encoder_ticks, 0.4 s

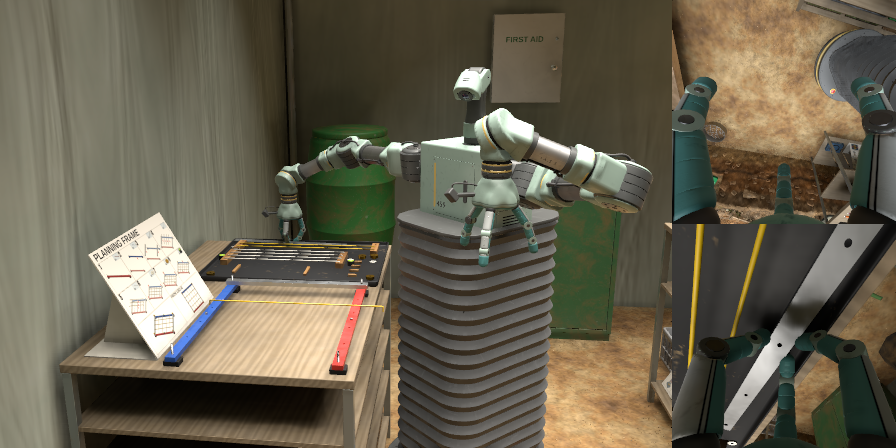R joints 83 97 -118 50 -87 76 -115, 155 -804 22, 0 0 -100, -75 -66 0, 26, tips 0 -24 146, 16 12 144, -14 12 144. L joints 119 72 -91 107 -132 147 -110, 383 415 328, 0 0 -100, 0 -100 0, 142, tips 0 82 147, 71 -41 147, -71 -41 147. Torso joints 357. Base. Camera 1401 1357 743, -54 -80 -26, -83 56 -2
2993,3152,702,2621,1063,2909,737,26,0,-24,146,16,12,144,-14,12,144,3402,2864,1013,3269,547,3722,791,142,0,82,147,71,-41,147,-71,-41,147,357,0,0,2048

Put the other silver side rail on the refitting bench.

2985,3188,832,2658,928,3011,735,11,0,-9,140,14,2,142,-10,0,140,3403,2864,1013,3268,546,3723,790,142,0,82,147,71,-41,147,-71,-41,147,357,0,0,2048
